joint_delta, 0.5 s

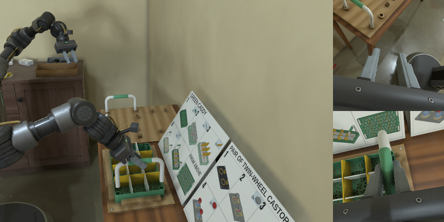R joints 139 72 -124 88 -66 -3 -67, 586 -616 960, 65 -11 -75, -16 -99 0, 18. L joints 123 62 -84 103 -72 42 -100, 493 288 1062, 20 -69 -69, -96 -27 0, 31. Torso joints 530. Base. Camera 290 -1487 1606, 36 82 -44, 92 -39 3

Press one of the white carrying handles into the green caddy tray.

R431528538522530468495482 L501499500499499501500500 T499 B500500500
